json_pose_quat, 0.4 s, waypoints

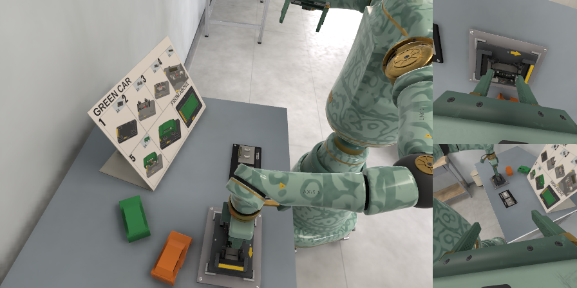R 330 -41 334, 12 81 -57, 99 -14 1, 110. L 375 599 86, -1 -1 -100, -12 99 -1, 50. Base. Camera 390 909 746, 12 -65 -75, -97 -25 6
{"right": {"position": [0.330, -0.041, 0.334], "rotation": [0.302, -0.669, -0.581, -0.352], "gripper": 0.110}, "left": {"position": [0.375, 0.599, 0.086], "rotation": [0.003, 0.058, -0.998, 0.003], "gripper": 0.050}, "base": [0.000, 0.000, 0.000]}

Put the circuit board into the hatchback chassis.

{"right": {"rotation": [0.302, -0.668, -0.582, -0.352]}, "left": {"position": [0.375, 0.598, 0.074], "rotation": [0.003, 0.061, -0.998, 0.002], "gripper": 0.040}}
